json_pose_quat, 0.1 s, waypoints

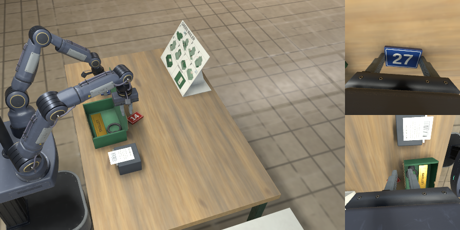R 540 -170 252, 0 0 -100, -100 3 0, 26. L 531 297 15, 17 -4 -99, 22 98 0, 84. Base. Camera 294 -1240 1350, 29 64 -72, 92 -38 3
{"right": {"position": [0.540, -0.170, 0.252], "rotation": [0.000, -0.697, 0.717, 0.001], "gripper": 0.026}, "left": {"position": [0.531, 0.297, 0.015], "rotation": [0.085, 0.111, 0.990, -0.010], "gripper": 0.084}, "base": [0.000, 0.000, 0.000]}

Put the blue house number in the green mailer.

{"right": {"position": [0.540, -0.169, 0.252], "rotation": [-0.001, -0.695, 0.719, 0.001]}, "left": {"position": [0.524, 0.292, 0.061], "rotation": [0.087, 0.112, 0.990, -0.008], "gripper": 0.075}}
